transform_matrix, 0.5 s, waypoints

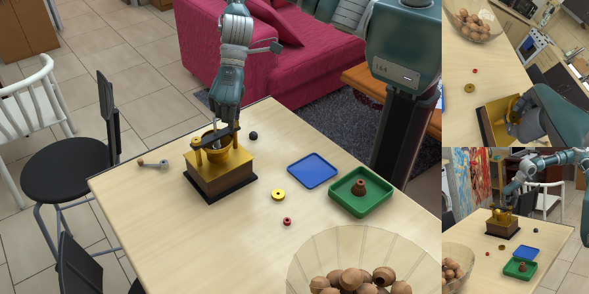R 511 -175 171, 0 0 -100, 85 53 0, 12, tips 15 28 125, 15 66 125, 6 43 75, -10 40 66, -22 39 60. Camera 1013 424 796, -45 -59 -67, -76 65 -7
matrix: -0.528 0.850 -0.003 0.511 0.850 0.527 -0.004 -0.175 -0.002 -0.004 -1.000 0.171; gripper: 0.012; thumb: 0.015 0.028 0.125; index: 0.015 0.066 0.125; middle: 0.006 0.043 0.075; ring: -0.010 0.040 0.066; little: -0.022 0.039 0.060

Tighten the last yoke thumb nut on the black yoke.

matrix: 0.307 0.952 -0.011 0.511 0.952 -0.307 -0.009 -0.175 -0.012 -0.008 -1.000 0.171; gripper: 0.000; thumb: 0.016 0.045 0.119; index: 0.018 0.047 0.119; middle: 0.006 0.043 0.069; ring: -0.010 0.040 0.060; little: -0.020 0.040 0.054
